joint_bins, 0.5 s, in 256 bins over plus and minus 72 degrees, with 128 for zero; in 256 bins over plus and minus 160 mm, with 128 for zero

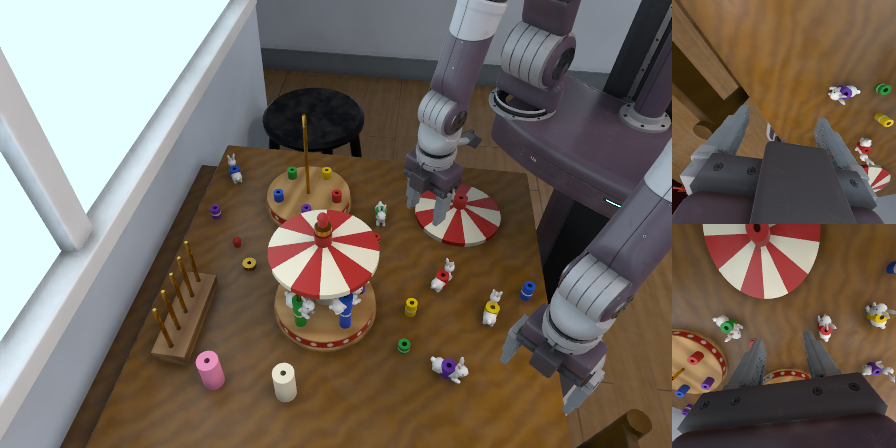R joints 2 4 43 117 1 16 -4, 319 -196 125, 0 0 -100, -1 100 0, 54. L joints -6 32 21 94 0 33 6, 466 145 128, 0 0 -100, 0 -100 0, 94. Torso joints 701. Base. Camera 921 199 829, -46 -50 -73, -73 68 0

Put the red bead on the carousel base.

152 157 129 101 129 125 98 112 128 128 128 129 128 128 128 255 128 128 128 128
